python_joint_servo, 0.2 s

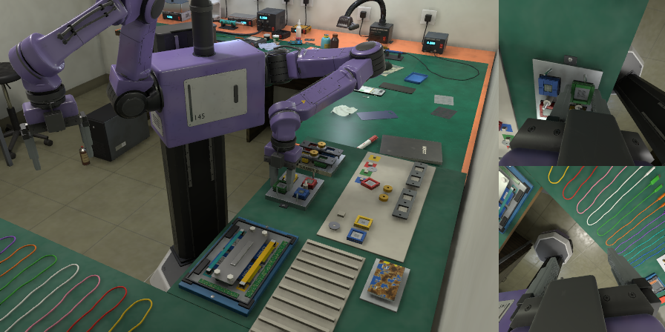R joints 165 -15 -51 105 49 -93 -27, 365 -459 1090, 0 0 -100, 0 -100 0, 94. L joints 108 39 69 128 -59 -88 54, 361 89 839, 0 0 -100, -83 -55 0, 40. Torso joints 655. Base. Camera 1260 -489 1563, -75 40 -53, 47 88 -1
right.servo_j([2.880, -0.256, -0.893, 1.830, 0.856, -1.621, -0.463])
right.gripper.move(0.094)
left.servo_j([1.883, 0.688, 1.205, 2.229, -1.025, -1.541, 0.950])
left.gripper.move(0.040)
torso.move(0.655)
base.move(0.000, 0.000, 0.000)

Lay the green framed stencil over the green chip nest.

left.gripper.move(0.055)
